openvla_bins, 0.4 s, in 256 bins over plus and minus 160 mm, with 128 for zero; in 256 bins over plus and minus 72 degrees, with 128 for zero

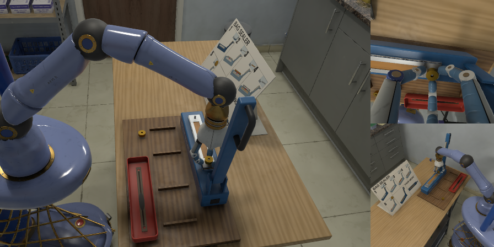R 70 106 938, -7 73 68, -21 66 -73, 30, tips 0 -23 146, 19 11 146, -20 12 146. Base. Camera 818, 7 -73 -68

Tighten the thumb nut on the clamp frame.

128 129 128 134 70 73 56 128 128 128 129 129 129 128 127 129 128 128 128
